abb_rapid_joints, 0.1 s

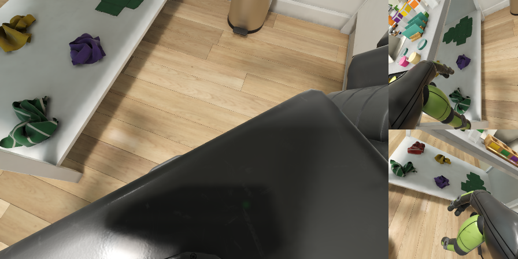R joints 118 66 -73 113 107 -89 34, 383 -230 825, -8 12 -99, 92 39 -3, 53, tips 13 12 123, 27 80 128, 6 79 126, -10 41 63, -21 38 57. L joints 101 60 -56 118 93 -97 38, 401 225 802, 0 0 -100, -94 34 0, 96, tips 15 10 124, 24 -104 125, 6 -104 125, -10 -40 66, -22 -39 59. Torso joints 20. Base. Head -29 69. Camera 69 -27 963, 32 -17 -93, -48 -88 0
T_ROB_R: MoveAbsJ [117.7,66.2,-72.6,113.1,107.1,-89.2,33.9], vmax, fine, tool0;
T_ROB_R: g_MoveTo 53.3;
T_ROB_R: Set_thumb [13.4,11.5,123.3];
T_ROB_R: Set_index [26.9,80.2,127.6];
T_ROB_R: Set_middle [5.7,79.4,126.4];
T_ROB_R: Set_ring [-9.9,41.1,62.6];
T_ROB_R: Set_little [-21.1,38.2,57.5];
T_ROB_L: MoveAbsJ [101.4,60.5,-56.0,117.6,92.7,-97.2,38.4], vmax, fine, tool0;
T_ROB_L: g_MoveTo 96.0;
T_ROB_L: Set_thumb [14.9,9.8,123.5];
T_ROB_L: Set_index [23.7,-103.8,124.9];
T_ROB_L: Set_middle [6.4,-103.6,125.4];
T_ROB_L: Set_ring [-9.6,-39.7,66.4];
T_ROB_L: Set_little [-21.6,-39.3,59.3];
Set_torso [20.3];
Set_base [0.0,0.0,0.0];
Set_head [-28.5,68.7];

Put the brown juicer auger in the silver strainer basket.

T_ROB_R: MoveAbsJ [112.0,72.9,-73.4,121.2,105.1,-84.8,31.9], vmax, fine, tool0;
T_ROB_R: g_MoveTo 58.0;
T_ROB_R: Set_thumb [13.6,9.8,123.4];
T_ROB_R: Set_index [24.6,83.7,126.5];
T_ROB_R: Set_middle [5.7,83.0,126.1];
T_ROB_R: Set_ring [-9.9,41.1,64.0];
T_ROB_R: Set_little [-21.1,38.2,58.5];
T_ROB_L: MoveAbsJ [101.4,60.5,-56.0,117.7,92.6,-97.2,38.4], vmax, fine, tool0;
T_ROB_L: Set_index [23.7,-103.9,125.3];
T_ROB_L: Set_ring [-9.6,-39.7,66.5];
T_ROB_L: Set_little [-21.4,-39.3,59.3];
Set_base [0.2,-0.1,0.0];
